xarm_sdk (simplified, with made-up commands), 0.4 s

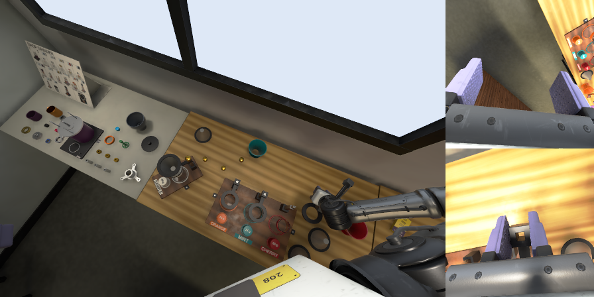R 155 -437 222, 37 -42 -83, -75 -66 1, 26. L 313 410 622, 0 0 -100, 0 -100 0, 94. Base. Head -20 69. Camera 213 -19 962, 34 -12 -93, -34 -94 0
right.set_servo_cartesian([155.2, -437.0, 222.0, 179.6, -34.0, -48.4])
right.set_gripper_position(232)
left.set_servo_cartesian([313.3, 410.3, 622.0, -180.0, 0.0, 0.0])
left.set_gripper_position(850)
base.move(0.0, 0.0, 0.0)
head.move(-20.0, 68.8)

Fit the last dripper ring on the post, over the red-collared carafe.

right.set_servo_cartesian([145.5, -352.9, 252.9, 180.0, -33.8, -45.3])
right.set_gripper_position(5)
left.set_servo_cartesian([313.4, 410.2, 622.1, -180.0, 0.0, 0.0])
head.move(-19.9, 68.8)
